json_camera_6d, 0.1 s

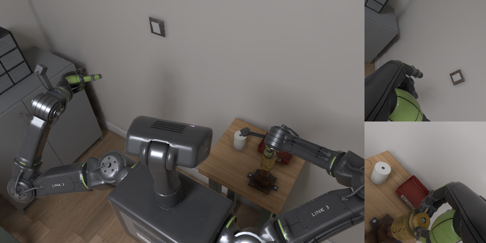R 324 105 1117, 7 67 74, 37 -71 60, 22, tips 15 29 124, 24 65 125, 5 65 125, -10 43 56, -22 42 51. L -314 -164 1038, 75 -40 53, 66 30 -69, 72, tips 15 12 123, 15 -105 124, 6 -43 74, -10 -40 66, -21 -39 60. Base. Camera 1146, -7 -67 -74
{"right": {"position": [0.324, 0.105, 1.117], "rotation": [-0.927, -0.227, 0.299, 0.368, -0.706, 0.605], "gripper": 0.022, "thumb": [0.015, 0.029, 0.124], "index": [0.024, 0.065, 0.125], "middle": [0.005, 0.065, 0.125], "ring": [-0.010, 0.043, 0.056], "little": [-0.022, 0.042, 0.051]}, "left": {"position": [-0.314, -0.164, 1.038], "rotation": [-0.114, -0.866, -0.487, 0.657, 0.302, -0.691], "gripper": 0.072, "thumb": [0.015, 0.012, 0.123], "index": [0.015, -0.105, 0.124], "middle": [0.006, -0.043, 0.074], "ring": [-0.010, -0.040, 0.066], "little": [-0.021, -0.039, 0.060]}, "base": [0.000, 0.000, 0.000]}

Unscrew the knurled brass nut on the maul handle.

{"right": {"position": [0.324, 0.104, 1.118], "rotation": [-0.997, 0.030, 0.075, 0.028, -0.744, 0.668], "gripper": 0.007, "thumb": [0.015, 0.049, 0.117], "index": [0.023, 0.054, 0.122], "middle": [0.006, 0.056, 0.121], "ring": [-0.010, 0.044, 0.055], "little": [-0.022, 0.042, 0.051]}, "left": {"position": [-0.315, -0.164, 1.039], "rotation": [-0.116, -0.866, -0.486, 0.657, 0.300, -0.692], "gripper": 0.072, "thumb": [0.015, 0.012, 0.123], "index": [0.015, -0.106, 0.124], "middle": [0.006, -0.043, 0.074], "ring": [-0.010, -0.040, 0.067], "little": [-0.021, -0.039, 0.059]}, "base": [0.000, 0.000, 0.000]}
